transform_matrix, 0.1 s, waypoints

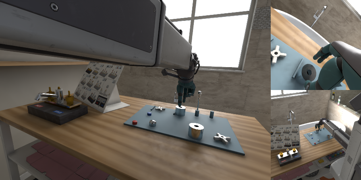R 857 0 76, 0 0 -100, 100 8 0, 58, tips 15 11 122, 24 84 123, 6 84 123, -8 31 78, -18 33 70. Base. Camera 201 -141 273, 83 52 -22, 54 -84 3
matrix: -0.080 0.997 0.000 0.857 0.997 0.080 0.004 0.000 0.004 0.000 -1.000 0.076; gripper: 0.058; thumb: 0.015 0.011 0.122; index: 0.024 0.084 0.123; middle: 0.006 0.084 0.123; ring: -0.008 0.031 0.078; little: -0.018 0.033 0.070
base: 0.000 0.000 0.000

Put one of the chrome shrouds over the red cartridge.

matrix: -0.079 0.997 0.003 0.856 0.997 0.079 0.002 -0.001 0.001 0.003 -1.000 0.055; middle: 0.006 0.085 0.123
